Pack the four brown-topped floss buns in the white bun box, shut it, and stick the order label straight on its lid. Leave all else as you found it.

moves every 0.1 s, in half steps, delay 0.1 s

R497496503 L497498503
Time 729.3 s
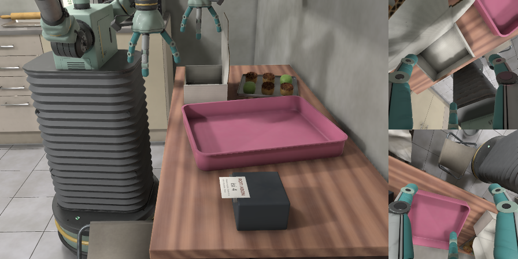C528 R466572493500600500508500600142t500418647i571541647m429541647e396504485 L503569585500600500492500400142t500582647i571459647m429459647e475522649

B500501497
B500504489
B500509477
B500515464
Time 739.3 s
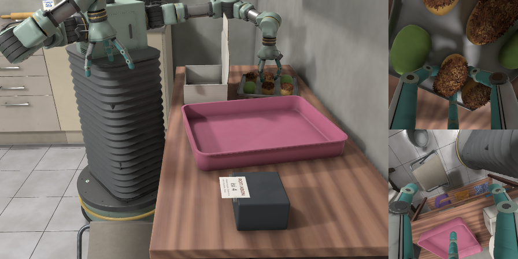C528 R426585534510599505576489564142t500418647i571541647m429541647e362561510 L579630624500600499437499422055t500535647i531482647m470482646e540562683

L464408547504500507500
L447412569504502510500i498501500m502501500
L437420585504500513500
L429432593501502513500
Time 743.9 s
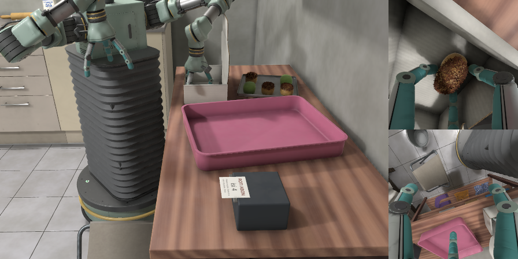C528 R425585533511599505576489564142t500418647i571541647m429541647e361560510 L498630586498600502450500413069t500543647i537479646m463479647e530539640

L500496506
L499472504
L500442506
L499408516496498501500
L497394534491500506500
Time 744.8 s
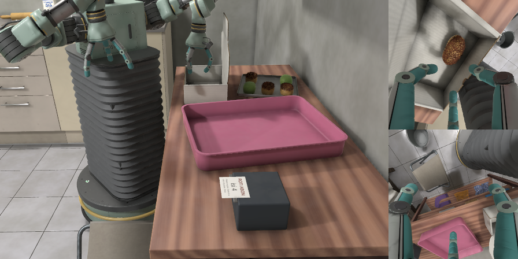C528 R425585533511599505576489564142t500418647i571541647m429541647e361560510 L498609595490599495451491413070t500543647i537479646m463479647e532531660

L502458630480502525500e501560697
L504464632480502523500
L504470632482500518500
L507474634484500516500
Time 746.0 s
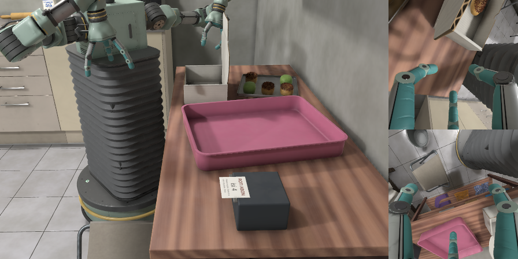C528 R426585534510599505576489564142t500418647i571541647m429541647e361560510 L516600658469590469454457422070t500543647i537479646m463479647e514582733

L626522530506508489500e517462489
L626522505509508486500e534448472
L616522466513508484500
L602520430514508483500
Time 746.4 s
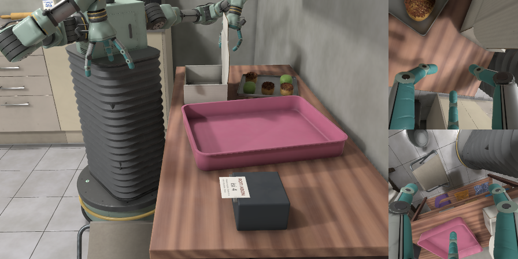C528 R426585534510599505576489564142t500418647i571541647m429541647e361560510 L538604663473592472448462424070t500543647i537479646m463479647e515578733

L585518401517508483500
L572518389514508483500
L563520381514506483500
L556522377511506483500
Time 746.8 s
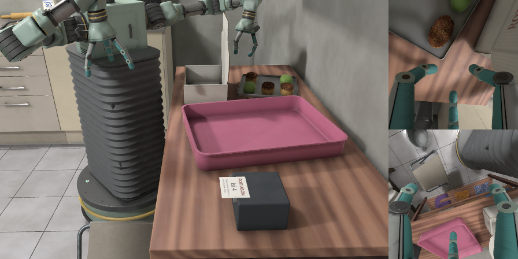C528 R426585534510599505576489564142t500418647i571541647m429541647e361560510 L553608647480596482441473424070t500543647i537479646m463479647e526564719

L553522374511504483500e550440366
L550524374511504483500
L549526373511504483500
L544530374510506484500
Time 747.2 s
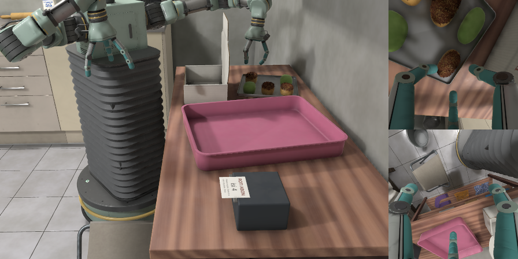C528 R426585534510599505576489564142t500418647i571541647m429541647e361560510 L562613626488599489437484424070t500543647i537479646m463479647e535553698

L541532377509504486500
L537536387507504484500
L529534407506502486500
L519530428504502490500
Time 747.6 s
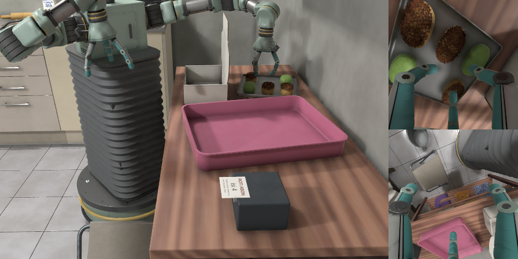C528 R426585534510599505576489564142t500418647i571541647m429541647e361560510 L570619605496600495434494425070t500543647i537479646m463479647e539551673

L510518459
R497498503 L504508482500502497500
hold
hold
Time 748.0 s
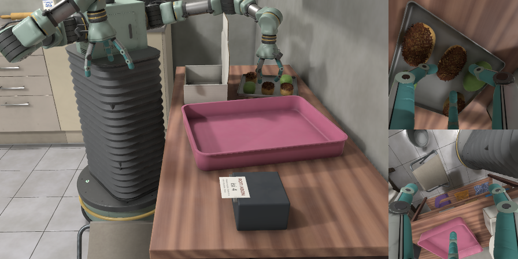C528 R426585534510599505576489564142t500418647i571541647m429541647e361560510 L572622598499600497433497426070t500543647i537479646m463479647e539553662

hold
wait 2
L496514490504502499500t500506500i505497500m495497500
L497530480506504497500
L497542480
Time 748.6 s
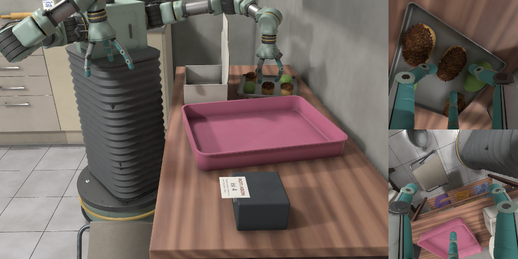C528 R426585534510599505576489564142t500418647i571541647m429541647e361560510 L572622598499600496433497426070t500543647i537479646m463479647e539553661

L500540489503502500500
L499528499
hold
hold
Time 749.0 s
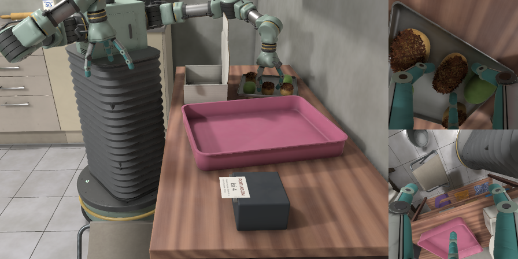C528 R426585534510599505576489564142t500418647i571541647m429541647e361560510 L573630595500600500431499427081t500548647i542476646m458476647e539557656

hold
L497496500
Lt500496500i496502500m504502500
Lt500488500i489506500m510506500
Lt500488500m510506500
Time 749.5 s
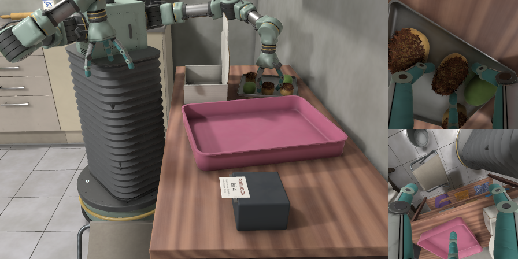C528 R426585534510599505576489564142t500418647i571541647m429541647e361560510 L572631595500600499431499427080t500548647i542476646m459476647e539557656

Lt500488500i490506500m510506500
Lt500499500i498501500m502501500
Lt500499500i498501500m502501500
Lt500498499i498501499m502501499
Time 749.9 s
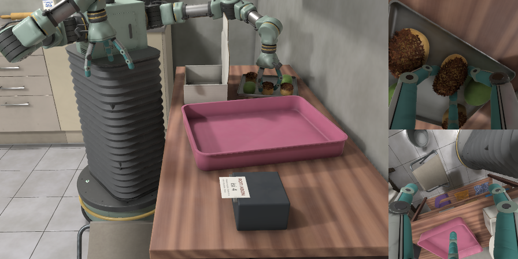C528 R426585534510599505576489564142t500418647i571541647m429541647e361560510 L572631595499600499431499427057t500536647i532481647m468482647e539557656

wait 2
L496468504499500499500
L494440511497500500500t500499500
L483422542493496504500
L473428578490494510500
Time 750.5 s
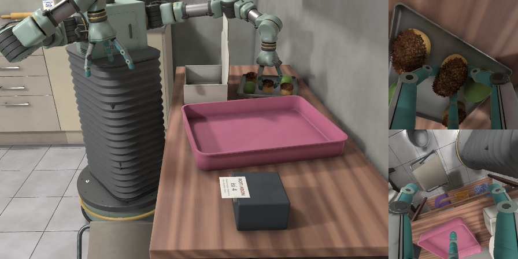C528 R426585534510599505576489564142t500418647i571541647m429541647e361560510 L572627595500600499431499427055t500535646i531482646m469482646e539555658

L460444610487492513500
L454458624486492514500
L450472629486492514500
L447478629486492514500
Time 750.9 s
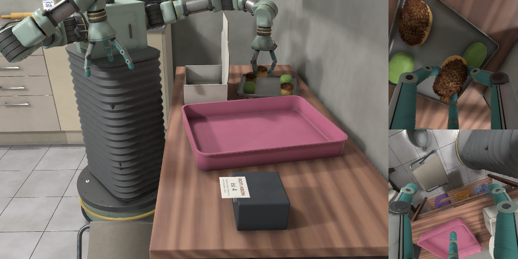C528 R425585534510599505576489564142t500418647i571541647m429541647e361560510 L567616611494599492435490425055t500535646i531482646m469482646e539552679

L446480627486492514500
L444480629487490513500
L443478627487490513500
L439478626489490511500
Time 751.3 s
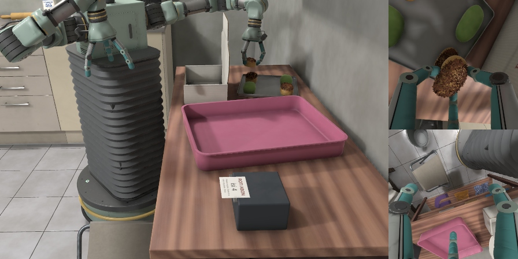C528 R426585534510599505576489564142t500418647i571541647m429541647e361560510 L558613633487598482440478423055t500535646i531482646m469482646e533558706

L435476621491492511500
L429476616494492511500
L413470597499492510500e438572573
L397466575501492510500e446562556
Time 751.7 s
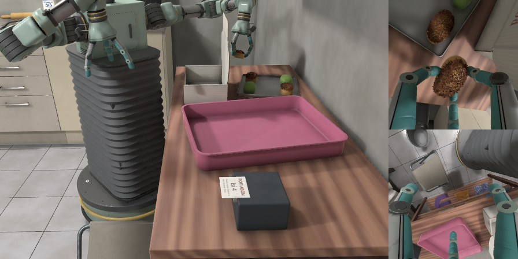C528 R426585534510599505576489564142t500418647i571541647m429541647e361560510 L547609655482595475446469422055t500535646i531482646m469482646e521571727

L381460539506494509500e467540530
L374456504510496507500i499501500e491514508
L374452470514498506500e521482482
L379454449517498503500e544452456
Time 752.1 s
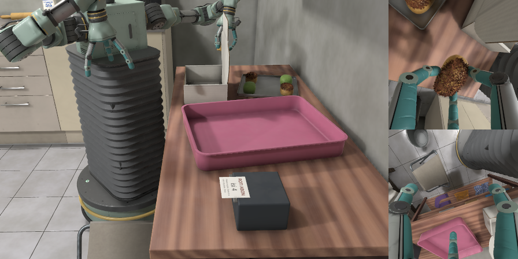C528 R426585534510599505576489564142t500418647i571541647m429541647e361560510 L528604664479595475451468419055t500535646i531482646m469482646e513580735

L389458428518500501500
L401466412518500501500
L424480392516500499500
L447494375513500496500
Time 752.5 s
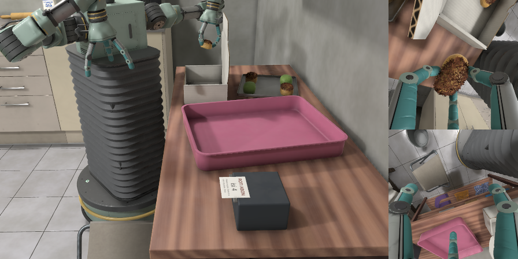C528 R426585534510599505576489564142t500418647i571541647m429541647e361560510 L508597653479597485452476416055t500535646i531482646m469482646e522569726

L464514367510500490500
L472530364506498486500
L476552371500498483500e537430345
L479568383497498483500
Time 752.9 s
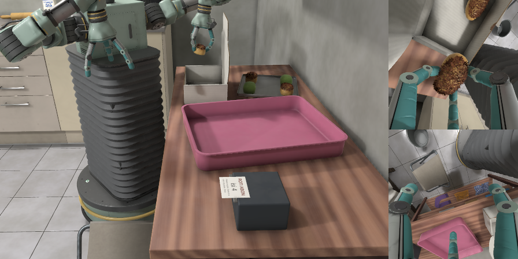C528 R426585534510599505576489564142t500418647i571541647m429541647e361560510 L502598635483598492451484414055t500535646i531482646m470482646e532548703

L482588405497498486500
L485600425497498489500
L490602450
L494596472499500496500
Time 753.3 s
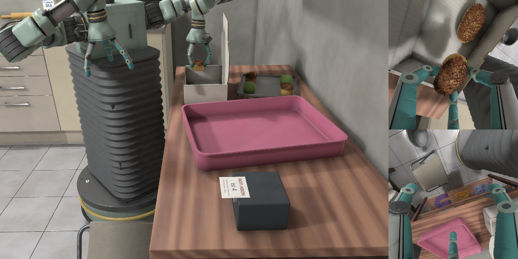C528 R425585534510599505576489564142t500418647i571541647m429541647e361560510 L499613615493599492451490413054t500535646i531482646m470482646e537544680

L497580492
L497562500
L499536504
L499516501
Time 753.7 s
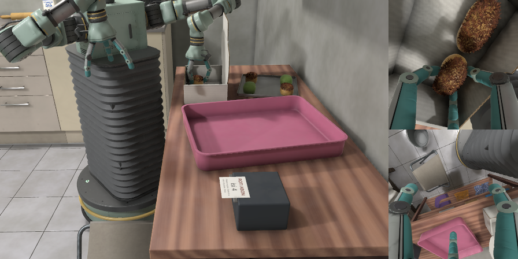C528 R426585534510599505576489564142t500418647i571541647m429541647e361560510 L498627611495600492451491413054t500535646i531482646m470482646e539551672

hold
hold
hold
hold
Lt500501500i501500500m499500500
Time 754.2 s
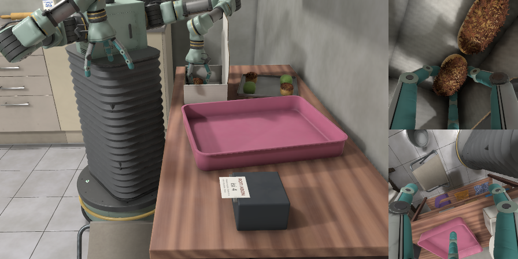C528 R425585534510599505576489564142t500418647i571541647m429541647e361560510 L498630611495600492451490414054t500535646i531482646m470482646e539553672

Lt500505500i504498500m496498500
Lt500508500i506497500m494496500
Li506497500m494496500
Li504498500
hold
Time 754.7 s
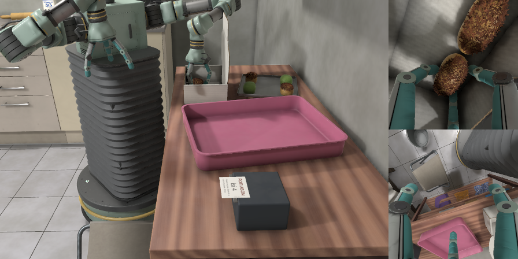C528 R425585534510599505576489564142t500418647i571541647m429541647e361560510 L498630611495600492451490414066t500541646i536480646m465480646e539552672

hold
L499492501
L499468501
L500438503e491464511
L500408514497500503500e487452538
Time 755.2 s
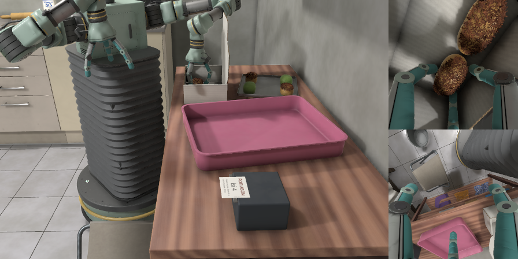C528 R425585534510599505576489564142t500418647i571541647m429541647e361560510 L498630611495600492451490414070t500543646i537479646m463478646e539552672

L503394531499500507500
L507394561499502516500
L511406588499504521500
L514422610499504524500
